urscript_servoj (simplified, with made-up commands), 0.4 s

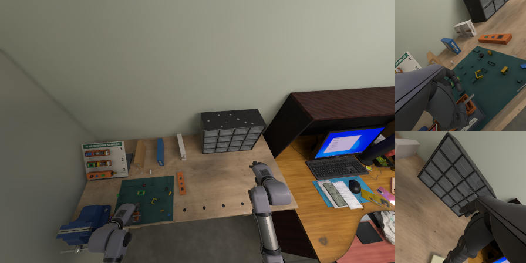R joints -6 6 121 -7 -73 0, 444 -338 1108, 8 -22 -97, 100 -2 9, 96, tips 15 -12 123, 26 105 124, 5 106 125, -16 106 122, -40 102 103. L joints -23 15 110 17 -50 -6, 353 323 957, 0 1 -100, -99 17 0, 14, tips 15 -26 108, 23 -66 110, 5 -44 71, -11 -41 63, -27 -39 57. Torso joints 698. Base. Camera 235 -7 1804, 61 -6 -79, -9 -100 0
right: servoj([-0.1084, 0.1051, 2.1098, -0.1289, -1.2703, 0.0008])
right: rq_move(0)
right: set_thumb([0.015, -0.012, 0.123])
right: set_index([0.026, 0.105, 0.124])
right: set_middle([0.005, 0.106, 0.125])
right: set_ring([-0.016, 0.106, 0.122])
right: set_little([-0.040, 0.102, 0.103])
left: servoj([-0.3935, 0.2633, 1.9221, 0.2970, -0.8738, -0.1047])
left: rq_move(219)
left: set_thumb([0.015, -0.026, 0.108])
left: set_index([0.023, -0.066, 0.110])
left: set_middle([0.005, -0.044, 0.071])
left: set_ring([-0.011, -0.041, 0.063])
left: set_little([-0.027, -0.039, 0.057])
set_torso([0.698])
set_base([0.000, 0.000, 0.0000])

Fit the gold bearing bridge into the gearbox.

right: servoj([-0.1080, 0.1065, 2.1099, -0.1272, -1.2706, 0.0017])
left: servoj([-0.2409, 0.1975, 1.8758, 0.6671, -1.1816, -0.8612])
left: set_index([0.023, -0.066, 0.109])
left: set_middle([0.005, -0.043, 0.074])
left: set_ring([-0.012, -0.040, 0.066])
left: set_little([-0.027, -0.038, 0.059])
